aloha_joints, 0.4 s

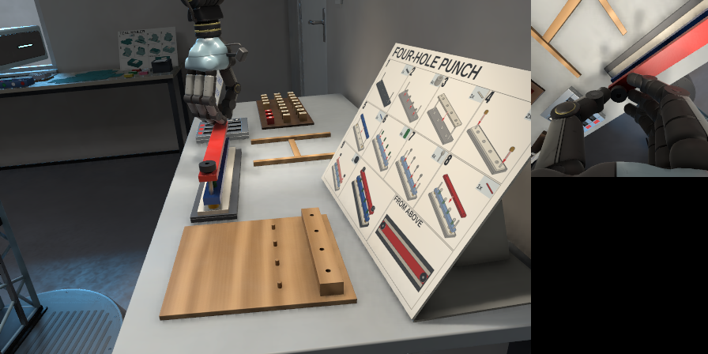R joints -54 52 -48 119 66 41 87, 601 151 117, 1 1 -100, -59 -81 -1, 28, tips 0 -27 176, 30 20 177, 0 24 178, -30 20 177. Torso joints 590. Base. Camera 768 -801 360, -6 91 -40, 100 4 -8
[-0.942, 0.914, -0.842, 2.079, 1.145, 0.709, 1.517, 0.18, 0.000, -0.027, 0.176, 0.030, 0.020, 0.177, 0.000, 0.024, 0.178, -0.030, 0.020, 0.177, 0.590, 0.000, 0.000, 0.000]

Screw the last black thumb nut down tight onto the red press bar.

[-0.877, 0.860, -0.754, 2.078, 1.053, 0.643, 1.045, 0.25, 0.000, -0.032, 0.176, 0.030, 0.028, 0.177, 0.000, 0.028, 0.178, -0.030, 0.029, 0.178, 0.590, 0.000, 0.000, 0.000]
